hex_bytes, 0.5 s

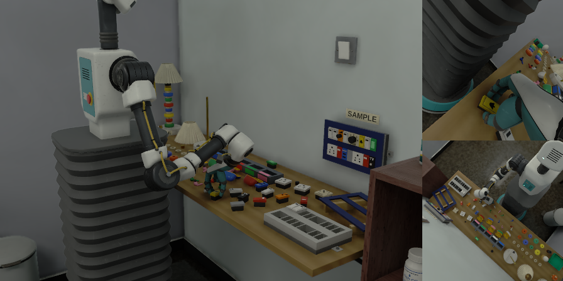R 13 653 1622, 0 100 0, -77 0 64, 30, tips 15 25 124, 24 69 125, 6 69 126, -10 40 67, -22 39 60. Base. Camera 682, 0 27 96, 100 1 0

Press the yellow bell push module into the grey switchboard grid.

800800800800800800EEA8038028028007B68018007D1804800800800800800800800800800
